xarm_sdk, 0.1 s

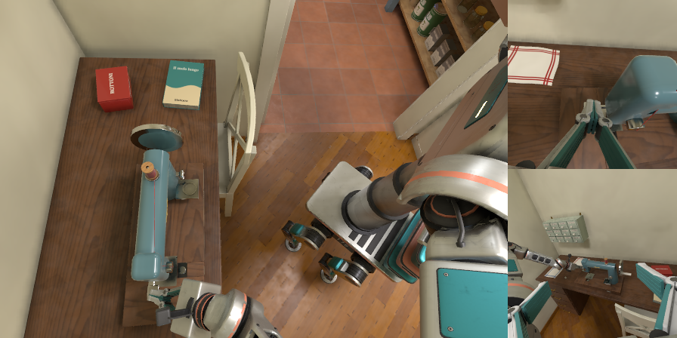R 356 48 676, 27 89 -35, 95 -30 -2, 144. L 382 723 170, 60 35 -72, 51 -86 0, 0. Camera 280 613 918, 18 -35 -92, -75 -65 10
right.set_servo_cartesian([356.5, 48.5, 675.9, -177.1, -69.3, 69.9])
right.set_gripper_position(849)
left.set_servo_cartesian([382.1, 723.4, 169.5, 179.7, -43.9, 31.0])
left.set_gripper_position(0)

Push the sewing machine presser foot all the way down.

right.set_servo_cartesian([356.4, 48.4, 675.8, -177.1, -69.3, 69.9])
right.set_gripper_position(850)
left.set_servo_cartesian([398.1, 732.8, 145.3, 180.0, -44.0, 30.9])
